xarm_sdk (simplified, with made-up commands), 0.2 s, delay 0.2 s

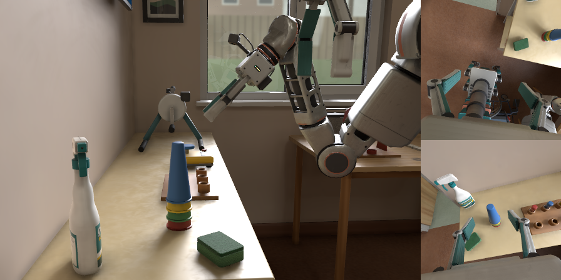R 559 -383 298, 71 -1 -71, -2 -100 -1, 90. L 418 -32 390, 0 0 -100, 0 -100 0, 144. Camera 624 530 399, -7 -98 -18, -100 7 0
right.set_servo_cartesian([559.5, -383.4, 297.8, -179.1, -45.0, -1.7])
right.set_gripper_position(530)
left.set_servo_cartesian([417.5, -32.3, 390.0, 180.0, 0.0, 0.1])
left.set_gripper_position(850)

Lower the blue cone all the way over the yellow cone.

right.set_servo_cartesian([557.7, -383.1, 299.2, -178.8, -44.8, -1.8])
left.set_servo_cartesian([417.7, -32.3, 390.0, 180.0, 0.0, 0.0])
